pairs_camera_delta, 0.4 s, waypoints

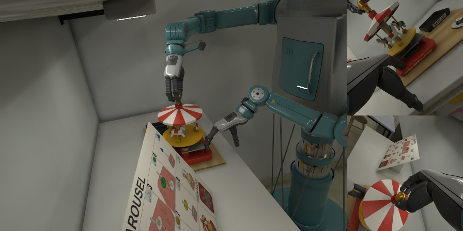R 13 -67 807, 12 89 45, -36 46 -81, 26, tips 16 26 124, 24 67 125, 6 68 125. L 180 111 868, -2 91 41, 98 -6 20, 96, tips 15 12 123, 23 -106 124, 6 -106 125. Base. Camera 1338, -13 -89 -44

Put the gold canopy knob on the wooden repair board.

R: position x=+0 y=+1 z=+0 rotation rx=+4.9 ry=+38.1 rz=+18.6 grip=+5 thumb thumb_x=+0 thumb_y=-2 thumb_z=+0 index index_x=+0 index_y=+2 index_z=+0 middle middle_x=+0 middle_y=+2 middle_z=+0 | L: position x=+1 y=+3 z=+1 rotation rx=+0.2 ry=+0.2 rz=-1.2 thumb thumb_x=+0 thumb_y=+0 thumb_z=+0 index index_x=-1 index_y=+0 index_z=+0 middle middle_x=-1 middle_y=+4 middle_z=+1 | base forward=+0 left=+0 turn_left=+0.0
